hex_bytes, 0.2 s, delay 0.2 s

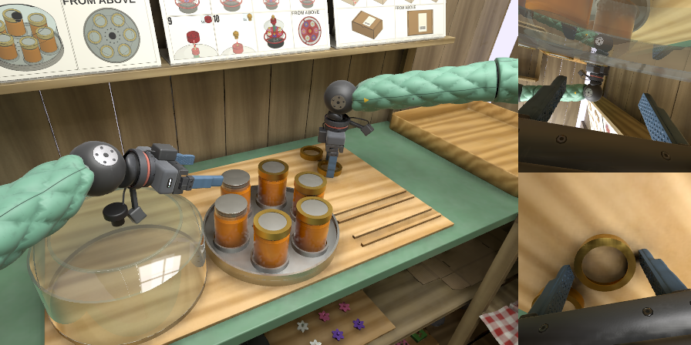R 223 532 882, 0 100 0, -14 0 -99, 83. L -105 381 602, 70 37 61, -66 0 75, 92. Base. Camera 559, 2 54 84, 100 -3 0

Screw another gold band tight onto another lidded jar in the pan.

7FE8028038008008007937FF7FC7FA80080080029B800800800
